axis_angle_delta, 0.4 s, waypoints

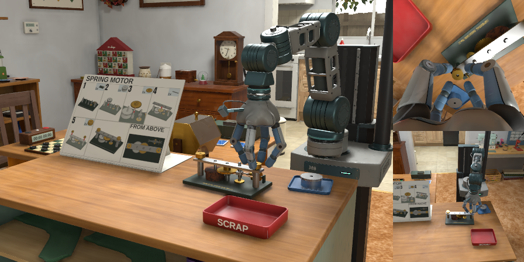R 571 -51 89, 0 0 -100, -100 -7 0, 44, tips 0 -31 158, 32 0 158, 0 32 158, -32 0 158. Base. Camera 1602 384 423, -84 -50 -23, -51 86 -1

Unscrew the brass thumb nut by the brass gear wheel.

position: 0.1 -0.1 -0.9; gripper: 4.4; thumb: 0.0 0.0 0.0; index: 0.0 0.0 0.0; middle: 0.0 0.0 0.0; ring: 0.0 0.0 0.0
